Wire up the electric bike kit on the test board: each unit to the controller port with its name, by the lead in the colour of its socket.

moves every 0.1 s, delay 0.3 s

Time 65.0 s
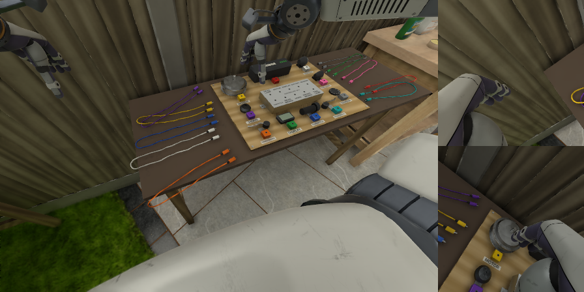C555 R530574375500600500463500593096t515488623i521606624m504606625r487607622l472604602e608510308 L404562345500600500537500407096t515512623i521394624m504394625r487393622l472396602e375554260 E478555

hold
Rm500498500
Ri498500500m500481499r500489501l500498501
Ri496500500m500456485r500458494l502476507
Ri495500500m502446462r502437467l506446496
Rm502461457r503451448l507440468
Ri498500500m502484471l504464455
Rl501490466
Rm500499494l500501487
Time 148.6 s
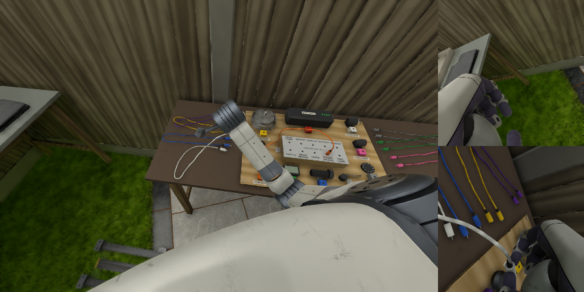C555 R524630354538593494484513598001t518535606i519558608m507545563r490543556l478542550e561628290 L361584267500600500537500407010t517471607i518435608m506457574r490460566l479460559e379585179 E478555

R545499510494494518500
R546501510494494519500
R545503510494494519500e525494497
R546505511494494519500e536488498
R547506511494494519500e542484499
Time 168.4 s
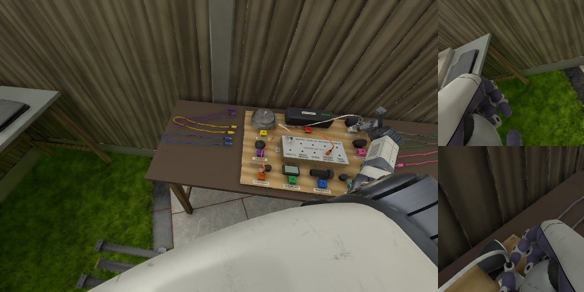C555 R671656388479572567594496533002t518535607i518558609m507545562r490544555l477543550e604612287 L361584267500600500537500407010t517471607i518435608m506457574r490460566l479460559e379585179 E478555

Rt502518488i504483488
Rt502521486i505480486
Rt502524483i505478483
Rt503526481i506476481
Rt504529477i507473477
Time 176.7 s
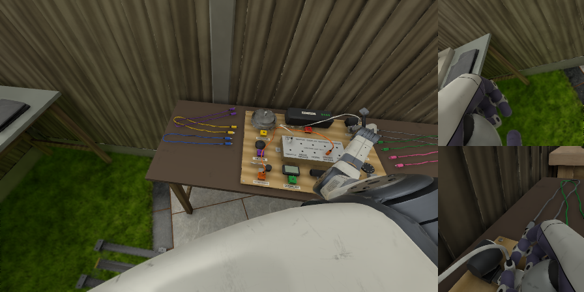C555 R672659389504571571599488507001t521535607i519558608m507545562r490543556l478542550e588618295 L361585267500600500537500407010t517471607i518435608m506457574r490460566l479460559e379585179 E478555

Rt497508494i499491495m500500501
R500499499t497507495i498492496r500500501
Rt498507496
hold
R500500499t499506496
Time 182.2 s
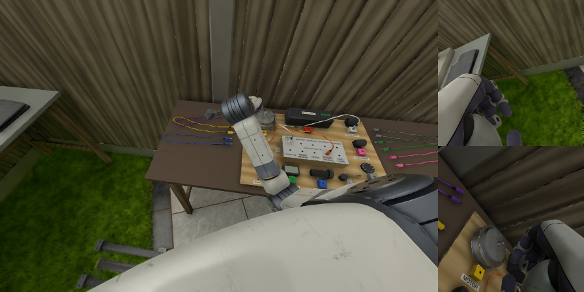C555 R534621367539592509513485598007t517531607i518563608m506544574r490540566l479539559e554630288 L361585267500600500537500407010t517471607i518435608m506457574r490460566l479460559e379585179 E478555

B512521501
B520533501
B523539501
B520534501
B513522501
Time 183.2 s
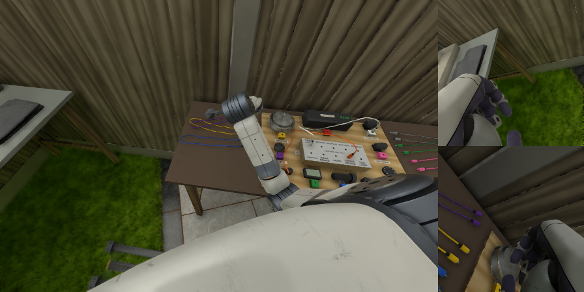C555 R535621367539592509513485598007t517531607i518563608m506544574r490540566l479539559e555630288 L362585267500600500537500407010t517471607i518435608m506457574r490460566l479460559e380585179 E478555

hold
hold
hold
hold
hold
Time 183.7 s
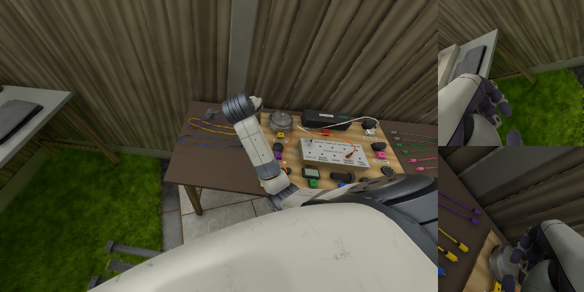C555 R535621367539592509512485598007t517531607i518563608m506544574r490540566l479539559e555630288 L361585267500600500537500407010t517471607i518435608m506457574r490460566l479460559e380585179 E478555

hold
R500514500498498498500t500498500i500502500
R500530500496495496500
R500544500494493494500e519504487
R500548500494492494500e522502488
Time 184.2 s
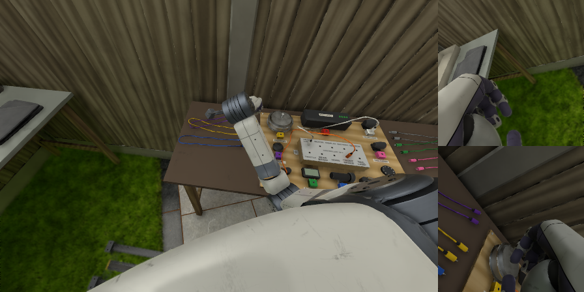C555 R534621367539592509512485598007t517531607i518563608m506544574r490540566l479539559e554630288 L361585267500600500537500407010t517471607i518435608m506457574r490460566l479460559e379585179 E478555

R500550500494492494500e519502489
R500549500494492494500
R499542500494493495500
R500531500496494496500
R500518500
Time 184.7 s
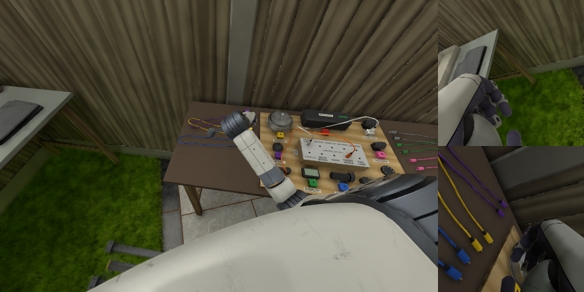C555 R534643367547588505499495600010t517529607i518565608m506544574r490540566l479539559e561631282 L361585267500600500537500407010t517471607i518435608m506457574r490460566l479460559e379585179 E478555

hold
hold
hold
R500500500
R500501500499500499500
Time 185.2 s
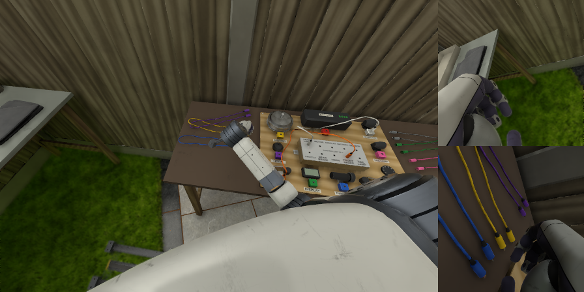C555 R535654367551586504493500600010t517529607i518565608m506544574r490540566l479539559e564632280 L361584267500600500537500407010t517471607i518435608m506457574r490460566l479460559e379585179 E478555

R500505499500501495500
R499511497500502490500
R499517496501502485500
R499520496501503482500
R500521496501503482500
R500520496501503484500
R500518497500502489500
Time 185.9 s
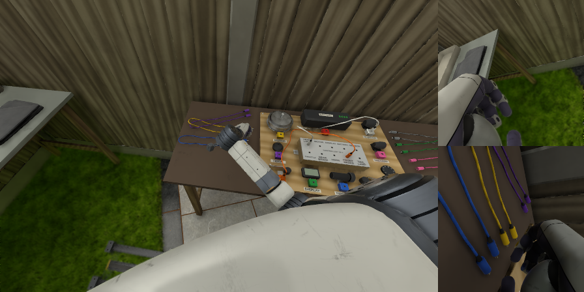C555 R535658366560580503495501600010t517529607i518565608m506544574r490540566l479539559e562632280 L361584267500600500537500407010t517471607i518435608m506457574r490460566l479460559e379585179 E478555

R500516499
R500513501e501498504
R500510503e504497507
R500506503
R500504501500500500500
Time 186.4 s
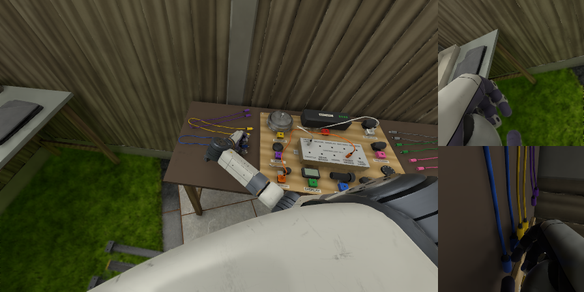C555 R535666365577564501499501600010t517529607i518565608m506544574r490540566l479539559e557632281 L361584267500600500537500407010t517471607i518435608m506457574r490460566l479460559e379585179 E478555

hold
Rt502500500
hold
Ri499501501
hold
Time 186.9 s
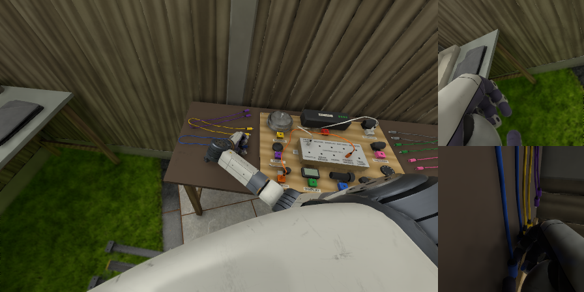C555 R535668366577564501499500600009t516529606i518564607m506544574r490540566l479539559e558631284 L361585267500600500537500407010t517471607i518435608m506457574r490460566l479460559e379585180 E478555

Rt501505500i500496501
hold
Ri500496500
Ri501495500
hold
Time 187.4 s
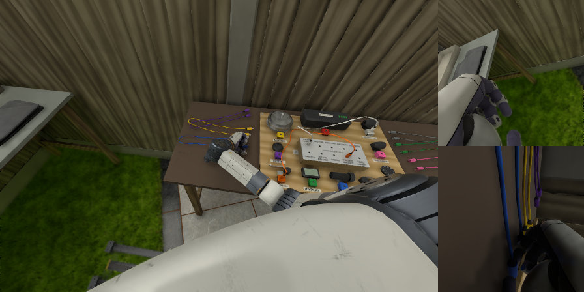C555 R535668366577564501499500600008t516530606i518564607m506544574r490540566l479539559e558631284 L361585267500600500537500407010t517471607i518435608m506457574r490460566l479460559e379585180 E478555

Rt501497500i501495500
Ri501494500
R501505498
Ri501494500
Ri501494499
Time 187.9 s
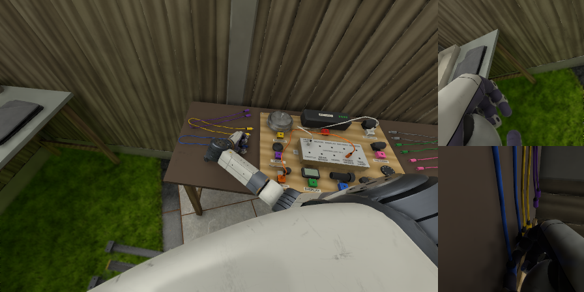C555 R535668366577564501499499600004t517534606i518561608m506544574r490540566l479539559e558631284 L361585267500600500537500407010t517471607i518435608m506457574r490460566l479460559e379585179 E478555

hold
Ri501494499
Ri501496499
Rt501511496i502489494m500500499r500500499l500501499
Rt502522488i504480485m500500497r500500497l500500498
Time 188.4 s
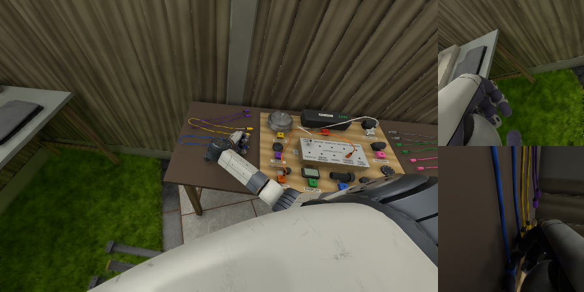C555 R535668366577564501499499600004t518531606i518558608m506544574r490540566l479539559e558631284 L361585267500600500537500407010t517471607i518435608m506457574r490460566l479460559e379585179 E478555

Rt504529481i506475479l501500497
R501503498i506474478m500500497r500500497l501500497
R501500498t504529479i506473477m500500497r500500497
R501495499t504528479i507472476m500500497r500500497l500500498
R501489499m500500497r500500497l500500498
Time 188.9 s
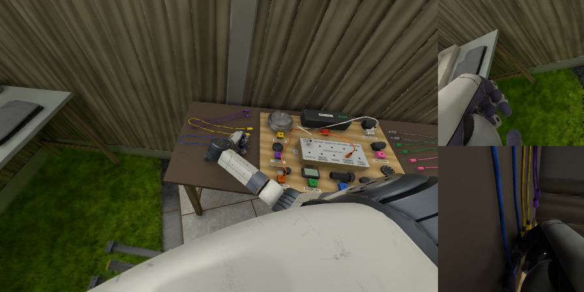C555 R535668366577564501499499600002t518533606i519557608m506544571r490540564l479539557e558631284 L361585267500600500537500407010t517471607i518435608m506457574r490460566l479460559e379585180 E478555

R501483500t504526480i507473477m500500497l500501498
R500481500t503523483i506476481m500500497r500501497l500501498
R500484501t502519487i505479485m500500497l500501498
Rt501515490i504483489m500500497r500501497l500501498
Rt500514491i503485490m500500497
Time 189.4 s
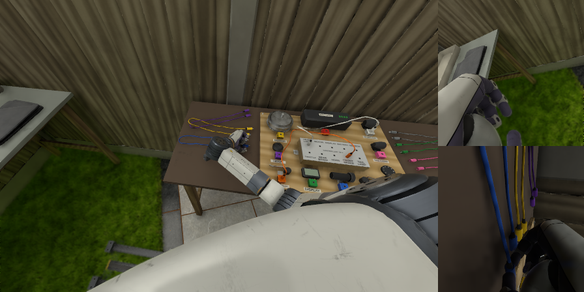C555 R535664365577564501499500600001t518534607i518557609m506544567r490540559l479539553e559631283 L361584267500600500537500407010t517471607i518435608m506457574r490460566l479460559e379585179 E478555

Rm500501498r500501499l500501499
R500500499
hold
R500498500r499502499
R503486500501501504500
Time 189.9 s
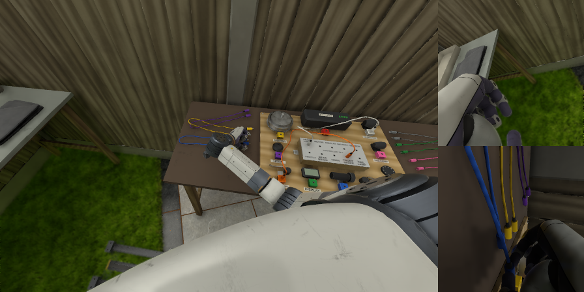C555 R535660366577564501499500600002t518534607i519557609m506544562r490541556l478541551e559631284 L361585267500600500537500407010t517471607i518435608m506457574r490460566l479460559e379585179 E478555

R507471499503503509500
R512456497504505514500
R516448496505506516500e512499501
R521448497506507518500t503516490i503482488m500500501
R524457497506507518500t503519487i504479485
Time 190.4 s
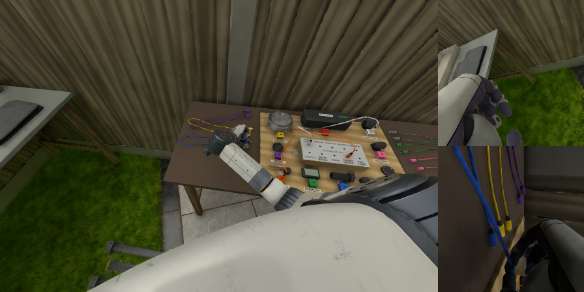C555 R536655365573568501500499600002t517534606i520557609m506545562r490543555l478542550e560631283 L361585267500600500537500407010t517471607i518435608m506457574r490460566l479460559e379585179 E478555

R528467497506507519500t503522485i504477483
R531476497506506518500t503525482i506475480
R535483497507507518500t503527479i506474477
R537488497507507518500
R538492497507507519500t502523483i505477481m500501499l500501500
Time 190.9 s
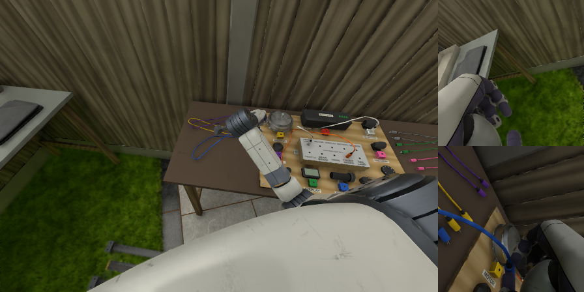C555 R546633364549587502513491599002t518534607i518557609m506545563r490543555l478542550e566631282 L361584267500600500537500407010t517471607i518435608m506457574r490460566l479460559e379585179 E478555

R538495496506506519500t502519487i504480485m500501498r500501499l500501499
R538497494506507518500t501515490i503483489
R538499492506507518500t501514491i503485490
R539501490507507518500m500500501l501500501e508501471
R539503488507506519500r500499501
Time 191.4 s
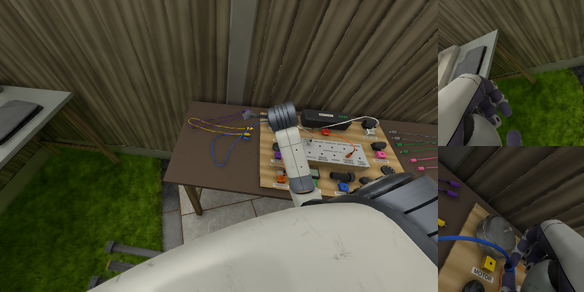C555 R563628362520598508527486595002t518534607i519557609m506546562r490544555l478542550e572632272 L361584267500600500537500407010t517471607i518435608m506457574r490460566l479460559e379585179 E478555

R539505486507506519500e508499468
R538506484506507519500e515495466
R537508483506507518500e513494465
R537510482507507518500m500499501l500499500e513492463
R537514482507507519500e512491463
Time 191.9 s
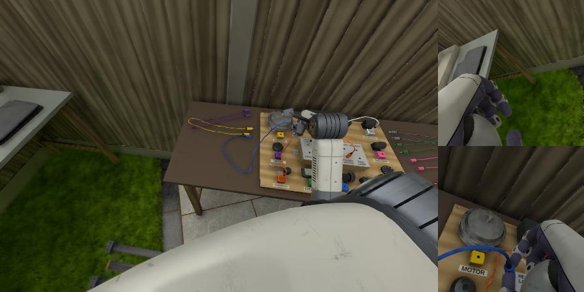C555 R580628357490598519542487590003t518534607i518557609m506546562r490543556l478543550e576632258 L361584267500600500537500407010t517471607i518435608m506457574r490460566l479460559e379585179 E478555

R535516483506506519500e514489464
R532522486506506519500e515486466
R528528489506506518500e516485468
R522528492505506515500e509490478
R516522495504504510500
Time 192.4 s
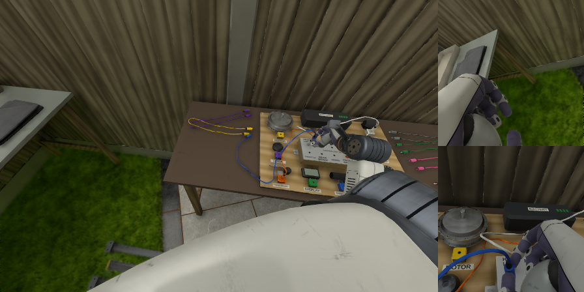C555 R597634349463587532555493583002t518534607i518557609m506545563r490543556l478542550e583628241 L361585267500600500537500407010t517471607i518435608m506457574r490460566l479460559e379585179 E478555

R508513498503503506500t501517488i504483488
R502505499501501502500t500514491i503485491
hold
Rt501514491
R500500500
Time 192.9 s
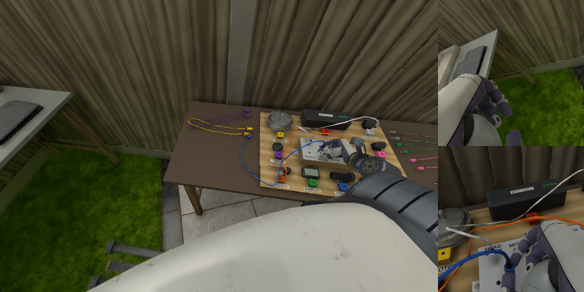C555 R607644346448574542562500578002t518534607i518557609m506545563r490543556l478542550e586624231 L361584267500600500537500407010t517471607i518435608m506457574r490460566l479460559e379585179 E478555

hold
R497503503501500500500e501499500
R491507509504500501500e502498498
R488511511506500501500e504496496
R488513510506500501500e507495495
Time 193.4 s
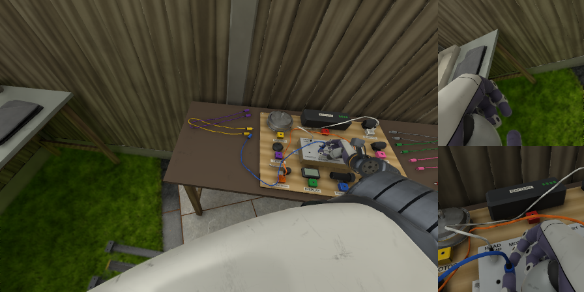C555 R607644346447574542563500578002t517534607i519557609m506545563r490543556l478542550e586624231 L361584267500600500537500407010t517471607i518435608m506457574r490460566l479460559e379585179 E478555

R492512506e507495496
R496510502e504498498
R499508500e500500499
R500507499e498501500
R500505500
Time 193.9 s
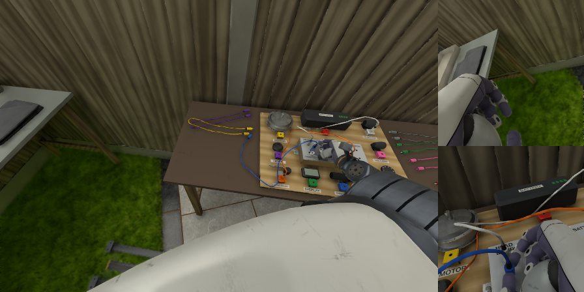C555 R602650350447570547562495578002t517534607i519557609m506545563r490543556l478542550e588623230 L361585267500600500537500407010t517471607i518435608m506457574r490460566l479460559e379585179 E478555

Rt502515490i503484489
Rt502518488i503481486
Rt503521486i505479484
Rt503524484i505476482
Rt503527480i506474478
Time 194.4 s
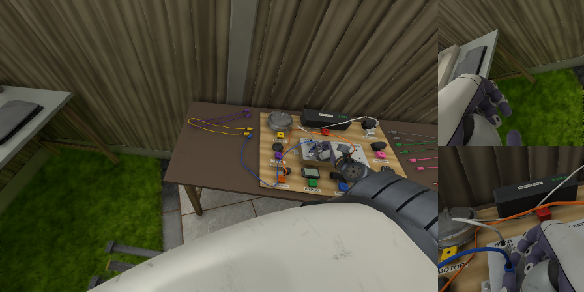C555 R602651351447570548563495578002t518534606i519557609m506545563r490543556l478542550e588623230 L361585267500600500537500407010t517471607i518435608m506457574r490460566l479460559e379585179 E478555

R499503499501500500500t504529477i507473476
R499504499502500499500
R499504499502501499500
R499505499501504499500e496500496
R499506499500507499500e494501495
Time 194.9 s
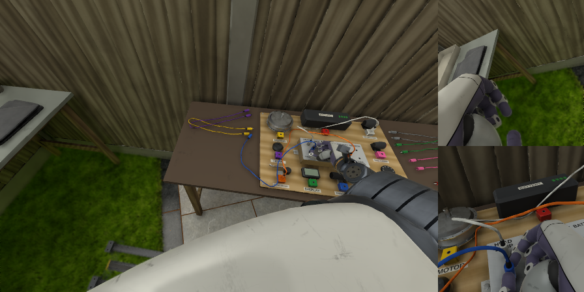C555 R602651350447570548563494578002t519534607i519557609m506545563r490543556l478542550e588623230 L361585267500600500537500407010t517471607i518435608m506457574r490460566l479460559e379585179 E478555

R499506499500509499500e490503495
R498506499500511500500e481507497
R498507499500513501500e470512500
R498506500499513501500e462515505
R498506500499512500500
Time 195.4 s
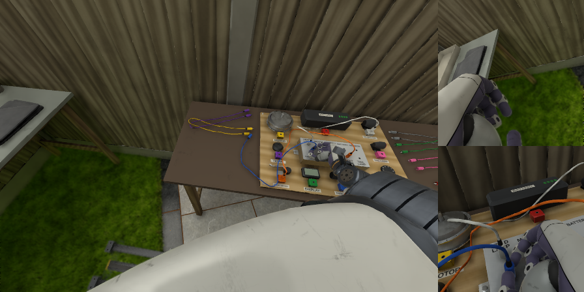C555 R602652350453570555570491571001t519535607i518558609m506545563r490543556l478542550e585623228 L361585267500600500537500407010t517471607i518435608m506457574r490460566l479460559e379585180 E478555

R498505500499508500500t502527478
hold
hold
hold
R500505501499492500500e533488493
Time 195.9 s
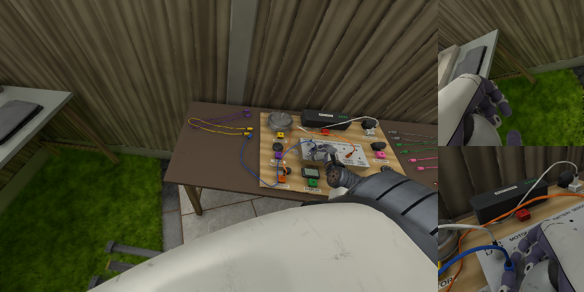C555 R602652350464569562581491558001t519535606i518558609m506545563r490543556l478542550e570629229 L361585267500600500537500407010t517471607i518435608m506457574r490460566l479460559e380585179 E478555

R500504502500484500500e566473488
R501505502499479500500e582461490
R501505501499481501500e571460498
R500506501499492501500e531481500
R499507500499504500500
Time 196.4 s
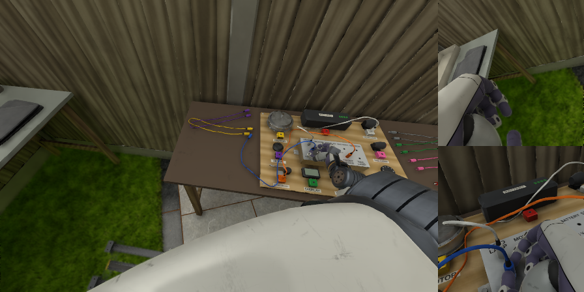C555 R602652350456569557573490568001t519535606i518558609m506545563r490543556l478542550e581624227 L361585267500600500537500407010t517471607i518435608m506457574r490460566l479460559e380585180 E478555

R498508499499512500500
R498509499499514500500
R498509499499514501500
R498509499499513501500
R499509500499509500500
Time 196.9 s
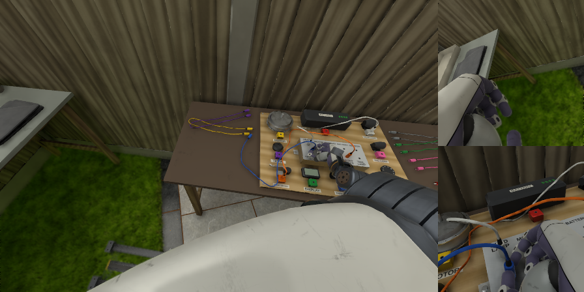C555 R602653350455569556572490569001t520535606i518558609m506545563r490543556l478542550e591619226 L361585267500600500537500407010t517471607i518435608m506457574r490460566l479460559e380585180 E478555

R499508501
Rt500526480
hold
hold
hold
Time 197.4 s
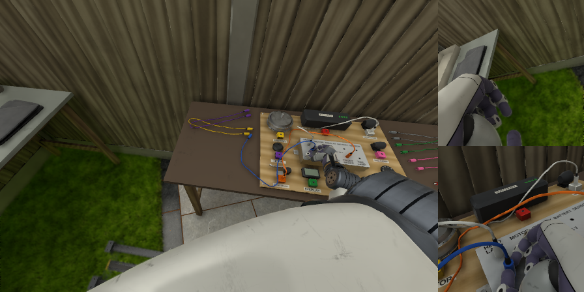C555 R602654350464569563581490558001t521536606i518559609m506545563r490543556l478542550e573627228 L361585267500600500537500407010t517471607i518435608m506457574r490460566l479460559e380585179 E478555

R500503499t499515491i504483490
R501502500t500499500i500499500
R500501501t500498500i500502500
R500501502t500496500i499505500
R500501503t500496500i499505500
hold
